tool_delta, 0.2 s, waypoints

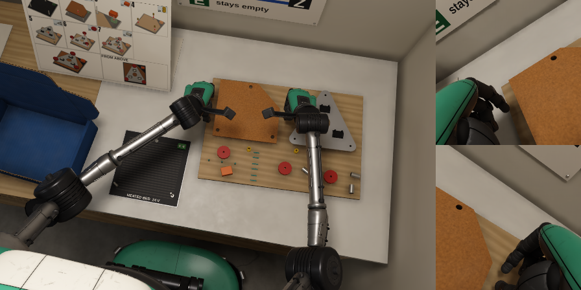R 194 1092 450, -12 99 2, 14 0 99, 3, tips 15 34 124, 16 60 125, 6 43 75, -10 40 66, -21 39 60. L -28 1090 467, 12 99 -2, -14 0 -99, 41, tips 15 -8 124, 15 -85 125, 6 -43 75, -10 -40 66, -21 -39 59. Base. Camera 1146, 0 95 31, 100 0 0

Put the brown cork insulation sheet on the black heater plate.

R499499516500500500501t501500500i500501500m500500500r500500500l500500499 L500502517499500499501t500500500i500500500m500500500r499500500l501500501
